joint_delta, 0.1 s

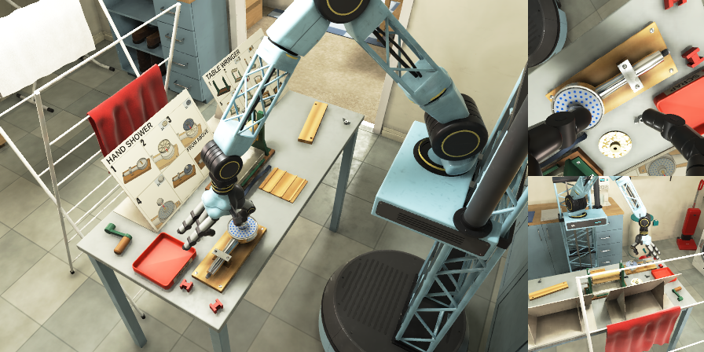R joints -25 40 19 111 -25 31 8, 540 402 140, 3 1 -100, 60 80 3, 59, tips 0 -40 164, 30 125 157, 0 42 172, -30 122 159. Torso joints 584. Camera 64 1009 1160, 34 -60 -73, -87 -49 0

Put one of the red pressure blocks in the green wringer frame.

R463530503471488508498497t500500499i500500500m500497497r500502498
